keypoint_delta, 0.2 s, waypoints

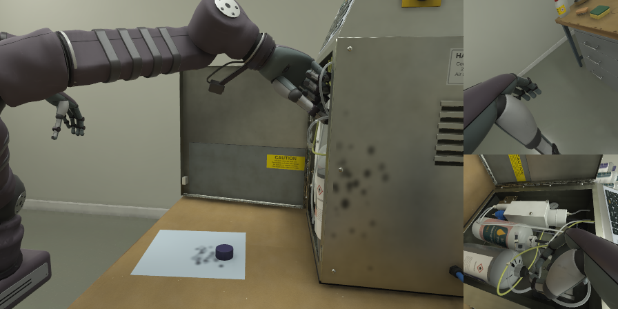R 167 33 589, 65 65 -39, 52 -1 85, 3, tips 16 29 139, 15 58 140, 7 35 79, -9 32 70, -23 32 62. L -537 129 1090, 0 100 0, -16 0 -99, 114, tips 15 24 137, 21 -109 141, 4 -109 141, -13 -110 136, -28 -111 118. Camera 309, 0 17 99, 100 -2 0

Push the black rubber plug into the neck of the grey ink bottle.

R499498500498501500495499491t499502499i500495498m500500499r500500499l500500499 L500500500499500500499500500
